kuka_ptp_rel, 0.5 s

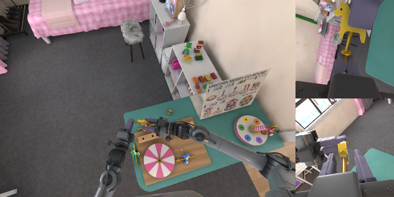R joints 6 48 -57 113 -13 8 48, 329 -3 196, 30 93 -23, 85 -37 -37, 40. L joints -39 10 -25 123 9 -14 -85, 353 78 182, 87 -30 -38, -42 -9 -90, 9. Torso joints 593. Base. Head -6 69. Camera 216 -5 880, 36 -4 -93, -10 -100 0

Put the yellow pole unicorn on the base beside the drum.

R: PTP_REL {A1 0.23, A2 -0.34, A3 -0.03, A4 -0.37, A5 -0.17, A6 0.08, A7 0.01}
R: GRIP(0.0)
L: GRIP(0.3)
